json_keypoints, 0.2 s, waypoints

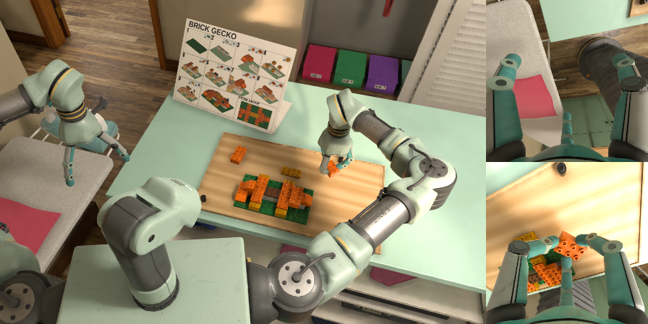R 505 -432 98, 3 -6 -100, -95 -32 -1, 31, tips 0 -23 145, 21 11 146, -21 11 145. L 451 218 235, 0 0 -100, 0 -100 0, 142, tips 0 82 147, 71 -41 147, -71 -41 147. Base. Camera -209 -106 970, 65 -6 -76, -7 -100 2
{"right": {"points": [501.8, -425.3, 217.7, 529.5, -424.1, 98.2, 481.1, -440.2, 97.7], "thumb": [0.0, -22.9, 145.1], "index": [21.4, 11.3, 145.6], "middle": [-20.7, 11.0, 145.5]}, "left": {"points": [450.8, 217.5, 354.8, 450.6, 136.7, 234.7, 450.5, 298.8, 235.0], "thumb": [0.0, 82.0, 146.6], "index": [71.1, -41.0, 146.5], "middle": [-71.1, -41.0, 146.5]}, "base": [0.0, 0.0, 0.000]}

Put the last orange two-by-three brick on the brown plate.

{"right": {"points": [466.8, -331.4, 217.0, 484.2, -327.5, 96.9, 459.7, -354.1, 98.0], "thumb": [0.0, -14.0, 141.7], "index": [5.5, 5.0, 138.6], "middle": [-4.8, 4.7, 138.4]}, "left": {"points": [450.9, 217.7, 354.7, 450.7, 136.8, 234.6, 450.6, 298.9, 234.7]}}
